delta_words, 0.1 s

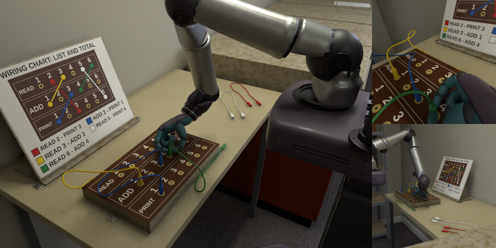R -50 561 736, -3 74 -67, -100 -1 4, 1, tips 19 35 106, 20 57 107, 7 45 63, -10 43 56, -22 41 51. Base. Camera 612, 0 52 85, 100 0 0

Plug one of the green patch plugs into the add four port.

R right 1 down 7 tipaway 0 close 1t500515492i501485491m500500500r500500500l500500500 B500500500
